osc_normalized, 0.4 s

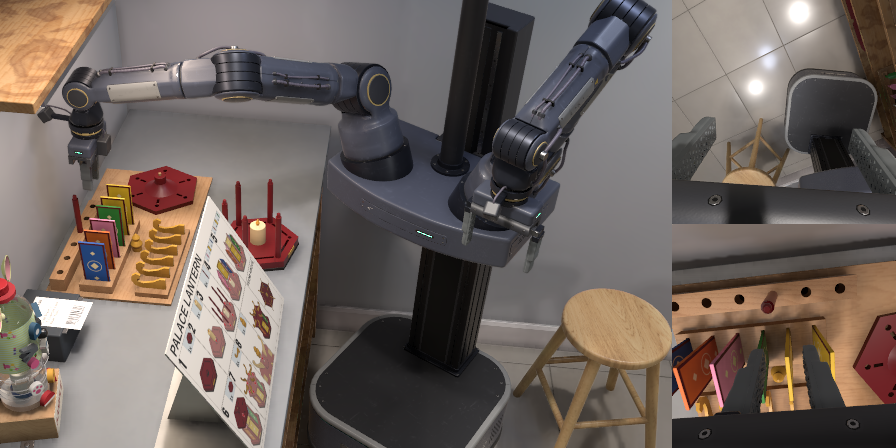R 523 -576 178, 2 -6 -100, -87 -49 1, 30. L 344 284 310, 0 0 -100, 0 -100 0, 110. Base. Camera 1508 696 1292, -66 -43 -62, -58 82 5

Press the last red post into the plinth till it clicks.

[0.154, -0.152, -0.085, 0.005, 0.013, 0.027, 0.45, -0.001, -0.002, 0.001, 0.000, 0.000, 0.000, -1.00, 0.000, 0.000, 0.000]
